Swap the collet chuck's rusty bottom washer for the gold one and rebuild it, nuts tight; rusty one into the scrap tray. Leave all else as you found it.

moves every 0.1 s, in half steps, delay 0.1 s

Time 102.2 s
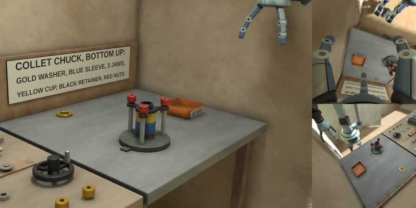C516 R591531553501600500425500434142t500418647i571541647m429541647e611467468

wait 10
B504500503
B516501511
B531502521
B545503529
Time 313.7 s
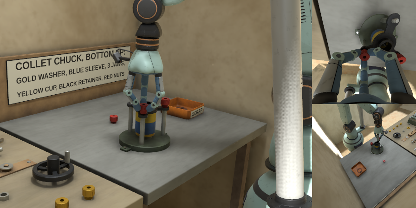C516 R499575500500600500594500534019t500484646i516509646m485509646e572467489

R502502501500558500500t501512494
Rt501512495
Rt501511495
Rt501512495
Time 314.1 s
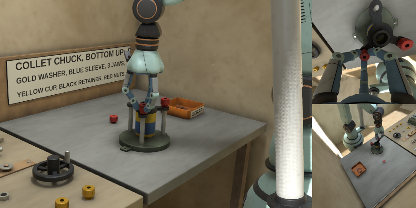C516 R499575500500600500600500509019t500484646i516509646m485509646e572467489

Rt501508496i491496496m509494495
R503500499500496500500t500502499i497499499m503498499
R503500499500484500500t500499500i501501500m499501500
R502500501500444500500t500497500i503502500m497502500
R502500501500408500500t500496500i504502500m496503500
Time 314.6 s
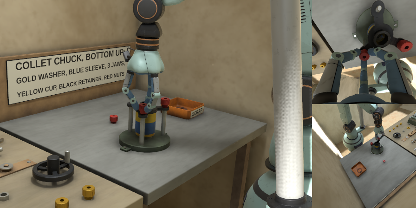C516 R499575500499600500598500519022t500482647i517510646m483509646e573467489

R500502500500392500500
R500500500500390500500i501500500m499501500
R500500500500390500500t500498500
R500500500500390500500
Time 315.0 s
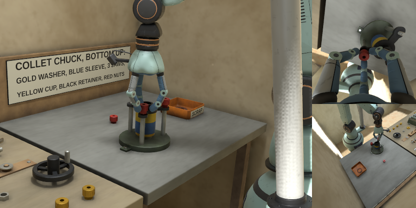C516 R499575500500600500554500584029t500479647i520511646m480512646e572467489

R500500500500390500500
R500500500500392500500i500501500m499500500
R500500500500390500500
R500500500500390500500
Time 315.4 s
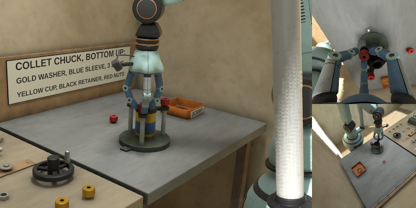C516 R499575500500600500475500597030t500477647i520511646m480512646e572467489

R500500500500390500500
R500500500499392502500
R500500500499392502500
R500500500502390501500
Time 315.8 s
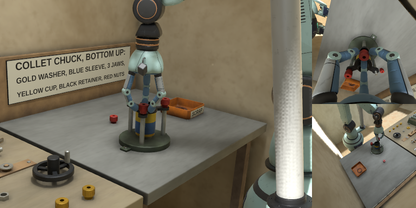C516 R499575500500600500407500538030t500477647i520512646m480512646e572467489

R500500500502388501500
R500500500500390500500
R500500500500392500500
R500500500500390500500
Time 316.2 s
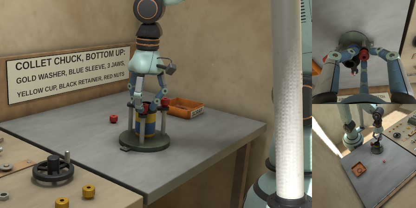C516 R499575500500600500406500466030t500477647i520512646m480512646e573467489

R500500500500392500500
R500500500502390501500
R500500500502390501500
R500500500500390500500
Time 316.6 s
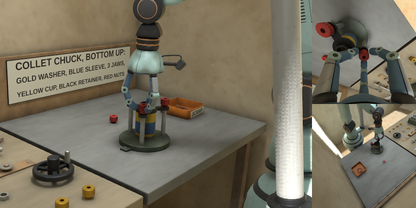C516 R499575500499600500462500408030t500477647i520512646m480512646e573467489

R500500500500390500500
R500500500502390501500
R500500500502392501500
R500500500500392500500
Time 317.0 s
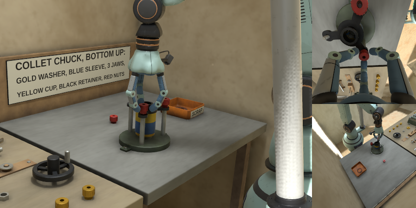C516 R499575500500600500542500409030t500477647i520512646m480512646e573467489

R500500500500390500500
R500500500500400500500
R500500500500440500500
hold
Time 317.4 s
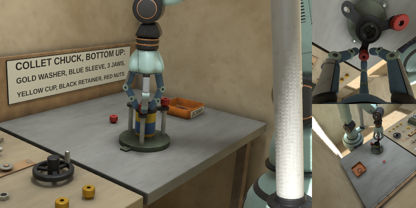C516 R499575500500600500593500464030t500477647i520512646m480512646e572467489

R500500500500498500500
hold
Rt500506499i497498500m504498500
R500500500500502500500
R500500500500508500500t500505500m504498500
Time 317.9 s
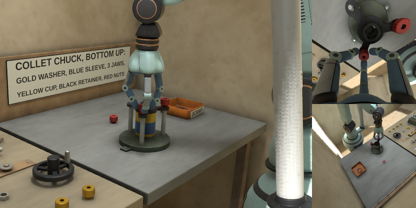C516 R499575500500600500594500465027t500480646i519511646m481511646e572467489

R500500500500518500500t500499500i497498500m504498500
R500500500500534500500i497498500m504498500
R500500500500566500500i496498500m500499500
R500500500500594500500t500504499i497498499m503497498
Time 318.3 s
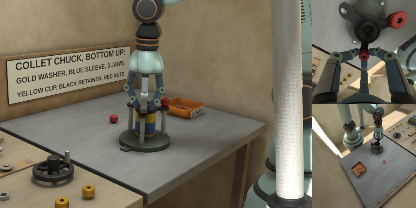C516 R499575500500600500585500447023t500480647i517509647m484510647e572467489

R500500500500606500500t500509497i492496496m508494495
R500500500500608500500t500513495i487493492m514491492
R500500500500608500500
R500500500500608500500
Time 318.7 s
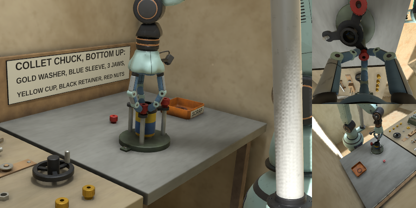C516 R499575500500600500521500402020t500482646i515508646m485510646e573467489

R500500500498606499500i488494494
R500500500498608499500
R500500500500608500500
R500500500500606500500
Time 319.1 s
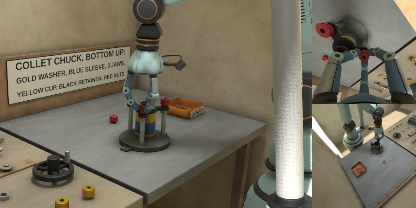C516 R499575500500600500443500418020t500482646i516508646m485510646e572467489

R500500500498608499500
R500500500498608499500
R500500500500608500500
R500500500500608500500
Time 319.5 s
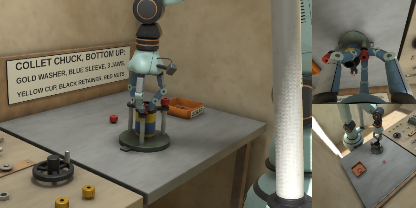C516 R499575500500600500401500484020t500482646i516508646m485510646e572467489

R500500500500608500500
R500500500498608499500i487495493
R500500500498608499500
R500500500500608500500
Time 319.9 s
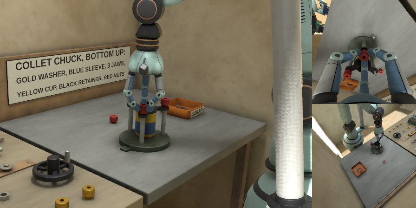C516 R499576500500600500427500568019t500483646i515509646m485510646e572467489

R500500500500608500500
R500500500500608500500
R500500500500608500500
R500500500500606500500
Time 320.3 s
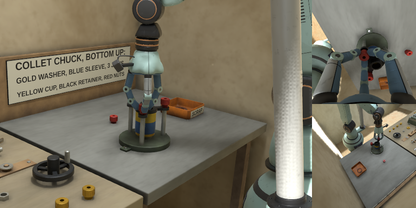C516 R499576500500600500490500599019t500483646i515509646m485510646e572467489

R502500501500608500500
R502500501500608500500
R500500500500608500500
R500500500500608500500
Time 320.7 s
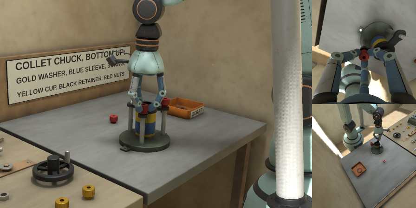C516 R499576500500600500573500569019t500483646i515509646m485510646e572467489

R500500500500608500500
R501500498500598500500
R501500498500558500500
R500500500500520500500
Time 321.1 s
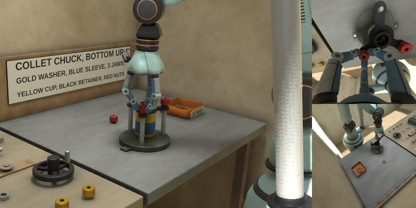C516 R499576500500600500599500513019t500483646i515509646m485510646e572467489

hold
hold
R500500500500496500500t500508496i491496496m509495495
R501500498500486500500t500502499i497499499m503498499
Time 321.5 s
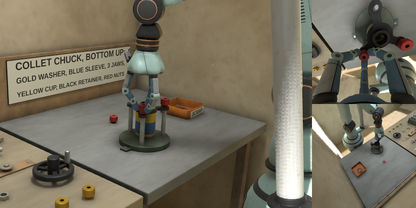C516 R499576500500600500600500509019t500483646i515509646m485510646e572467489

R501500498500450500500t500499500i501501500m499501500
R500500500500410500500t500496500i503501500m497502500
R500500500500394500500i503501500
R500500500500392500500
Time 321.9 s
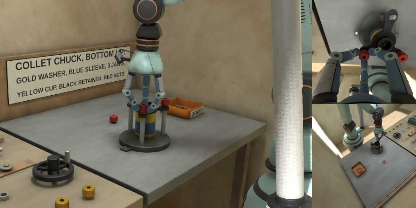C516 R499576500500600500579500562026t500479646i518510646m483511646e572467489

R500500500500390500500m499501500
R500500500502390501500t500499500m499500500
R500500500502390501500m498500500
R500500500500390500500t500499500i501501500
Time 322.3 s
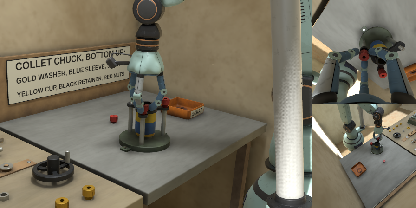C516 R499576500500600500518500598028t500478646i519511646m482512646e572467489

R500500500500390500500
R500500500500390500500
R500500500500392500500
R500500500500390500500
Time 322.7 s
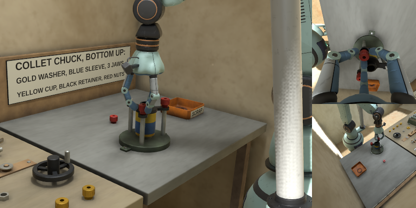C516 R499576500500600500439500579030t500477646i520512646m480512646e572467489

R500500500500390500500
R500500500500390500500
R500500500500390500500
R500500500500390500500
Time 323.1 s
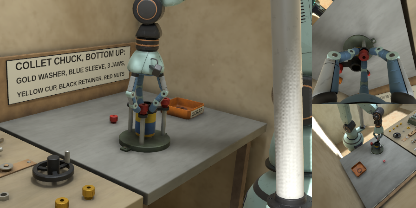C516 R499576500500600500400500499030t500477646i520512646m480512646e572467489

R500500500500390500500
R500500500500390500500
R500500500502390501500
R500500500502392501500
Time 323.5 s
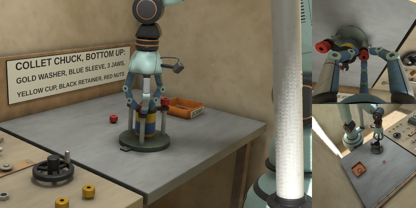C516 R499576500500600500426500433030t500477646i520512646m480512646e572467489

R500500500500390500500
R500500500500390500500
R500500500500390500500
R500500500500392500500
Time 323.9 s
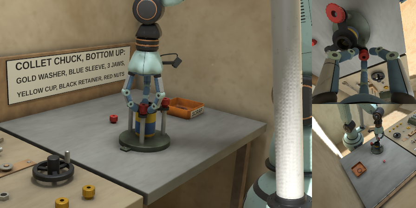C516 R499576500500600500500500400030t500477646i520512646m480512646e572467489

R500500500500390500500
R500500500500388500500
R500500500502390501500
R500500500501398503500
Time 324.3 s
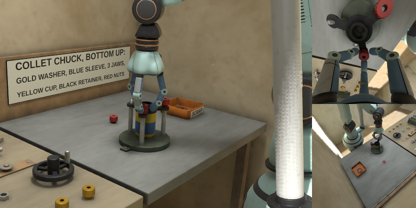C516 R499576500500600500574500432030t500477646i520512646m480512646e572467489

R500498500500436500500
R500500500500478500500
R500500500500496500500
hold
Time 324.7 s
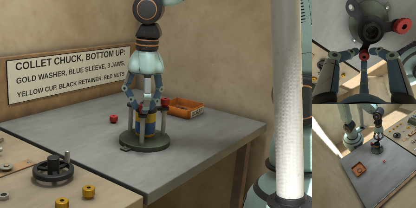C516 R499576500500600500594500466030t500477646i520512646m480512646e572467489

Rt500504500i497498500m503498500
R500500500500502500500
R500500500500506500500i497498500m503498500
R500500500500518500500t500504500i496498500m503498500
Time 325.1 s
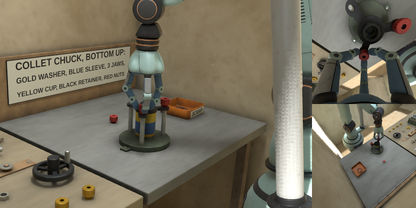C516 R499575500500600500594500465025t500480646i518510646m482511646e572467489

R500500500500532500500t500499500i496498500m503498500
R500500500500562500500i501500500m501499500
R500502500500592500500t500504498i495498497m504497497
R500502500500606500500t500509497i490495495m509494495
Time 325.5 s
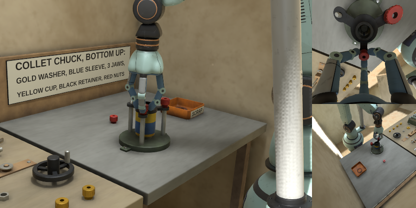C516 R499576500500600500568500427023t500480646i517509646m484510646e572467489

R500500500498608499500t500512495i486493493m513492493
R500500500498608499500
R500500500500608500500
R500500500500608500500
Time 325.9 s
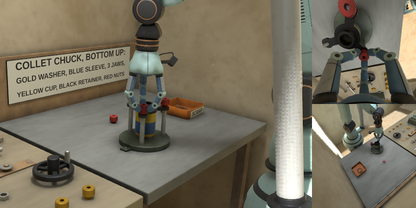C516 R499576500500600500494500400019t500482646i515509646m485510646e572467489

R500500500500608500500
R500500500500606500500
R500500500500608500500
R500500500498608499500
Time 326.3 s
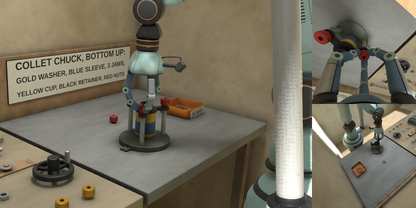C516 R499576500500600500423500436019t500483646i515509646m485510646e572467489

R500500500498608499500
R500500500500608500500
R500500500500610500500
R500500500500608500500
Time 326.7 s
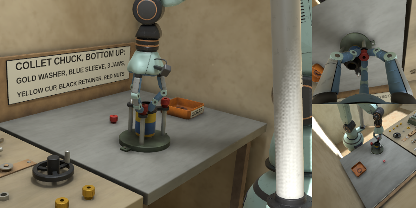C516 R499576500500600500400500502019t500482646i515509646m485510646e572467489

R500500500500608500500
R500500500500606500500
R500500500500608500500
R500500500500608500500
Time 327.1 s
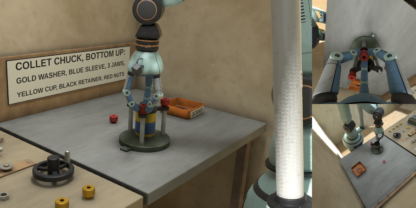C516 R499576500500600500433500575019t500482646i515509646m485510646e572467489

R500500500500606500500
R500500500500608500500
R500500500500608500500
R500500500500608500500
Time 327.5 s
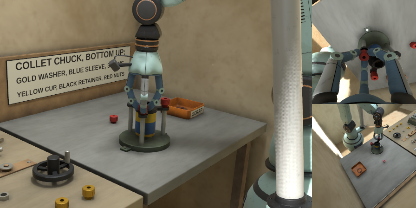C516 R499576500500600500508500600019t500482646i515509646m485510646e572467489

R500500500500608500500
R500500500500606500500
R500500500500608500500
R500500500500608500500
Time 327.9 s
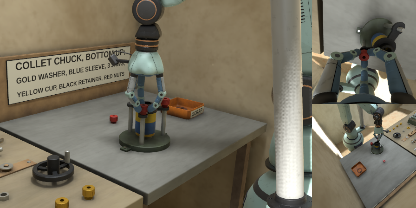C516 R499576500500600500584500554019t500482646i515509646m485510646e572467489

R500500500500600500500
R500500500500564500500
hold
Rt500508496i489496495m509493495
